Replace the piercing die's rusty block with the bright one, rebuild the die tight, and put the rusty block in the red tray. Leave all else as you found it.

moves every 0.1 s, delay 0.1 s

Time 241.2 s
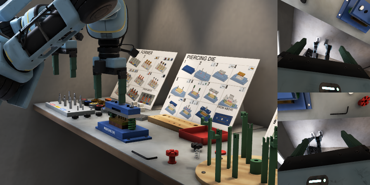C509 R474561569499600500565501424110e469489494 L427551640500600500565500424110e363509681

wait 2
R501500499500501500500
R502499497500502500500
R504498495501504500500
R506498494501505499500
R507498492501507499500e495499490
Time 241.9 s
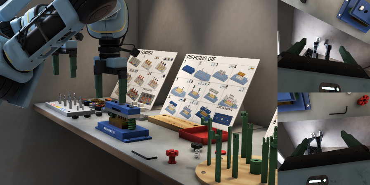C509 R475561568499600501563501422110e469489492 L427551640500600500565500424110e363509681

R508497490501508499500e494499488
R509496488502509500500e494502485
R509497486502511500500e494504483
R510498485502512500500e494505482
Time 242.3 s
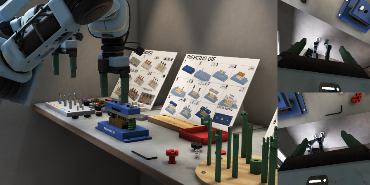C509 R478560564500600503554502416110e467489487 L427551640500600500565500424110e363509681

R510498484503513500500e493505481
R510498483503514500500e492507479
R509498482503515501500e492509479
R509500482504516502500e493512479
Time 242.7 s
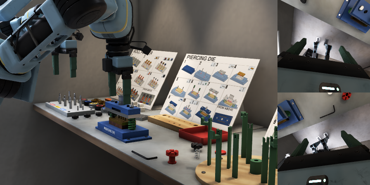C509 R483559557501600507536506407110e464492479 L427551640500600500565500424110e363509681

R508501482504516502500e493513478
R507503483505516503500e493516478
R506504484505516504500e493518479
R505506485505516505500e494520480
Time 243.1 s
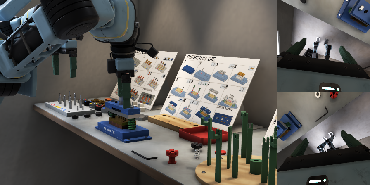C509 R486559549500599514513514402110e461498469 L427551640500600500565500424110e363509681

R503507488505516505500e496522482
R501509491506516506500
R499511493506515507500e497526485
R498512497505514508500e500527488
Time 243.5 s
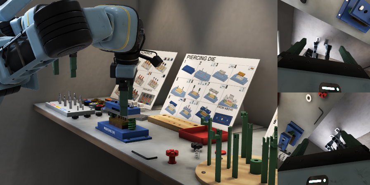C509 R487562544496597523488522403110e459508461 L427551640500600500565500424110e363509681

R497512501505513508500e503528492
R496513504505512509500e504529494
R494513508505511509500e506530498
R492513512504510509500e508529501
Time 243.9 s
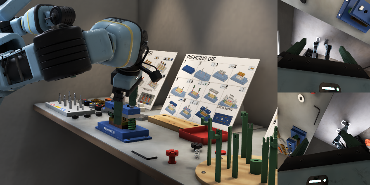C509 R486568544489594532466526410110e459520457 L427551640500600500565500424110e363509681

R491511515503508509500e510528503
R489511518503507509500e513526508
R488510521502506509500
R487508523501505509500
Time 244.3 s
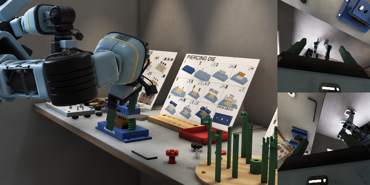C509 R482573550481590538451525416110e463532458 L427551640500600500565500424110e363509681

R487506524500503508500e517519518 Le500501500
R486505525499502507500e518513520
R484504526498502506500e518509522
R484503525497502505500e518507525
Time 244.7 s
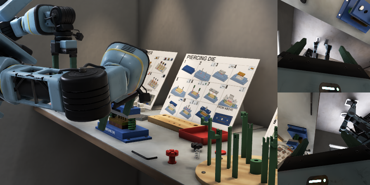C509 R476576560472588539444518419110e470540465 L427551640500600500565500424110e363509681

R485502523496501503500e517504525
R485501522495501502500e516500524
R485500520494501501500e515496524
R486500517494500500500e514493526
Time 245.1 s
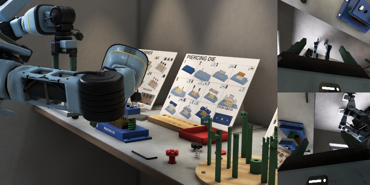C509 R470577570468588534442510419110e478542476 L427551640500600500565500424110e363509681

R488500516494500499500e513491525
R489499514493501498500e511486523
R491499512493502497500e509483522
R492500510493502496500e508483521
